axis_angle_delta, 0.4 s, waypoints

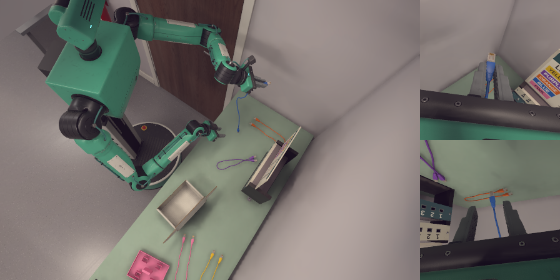R 586 22 151, 64 35 -69, -60 78 -16, 40. L 721 142 509, 81 30 -50, 34 -94 0, 12. Base. Camera 585 -512 1396, -4 36 -93, 98 21 4

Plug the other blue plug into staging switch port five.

right position: 7.1 4.3 -3.8; rotation: -0.16 -0.08 0.98 4.4
left position: 0.0 0.1 0.0; gripper: 0.0
base: 0.0 0.0 0.0
